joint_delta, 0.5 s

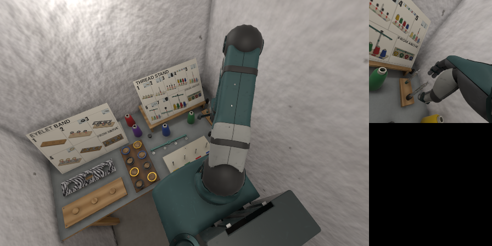R joints 36 51 134 -57 1, 440 -258 225, 22 -14 -97, 77 -58 26, 56, tips 15 11 124, 21 82 126, 4 83 125. Torso joints 865. Base. Camera 1 143 1021, 46 -23 -86, -44 -90 0

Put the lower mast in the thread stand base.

R530508328803487477t500512500i500488500m500488500
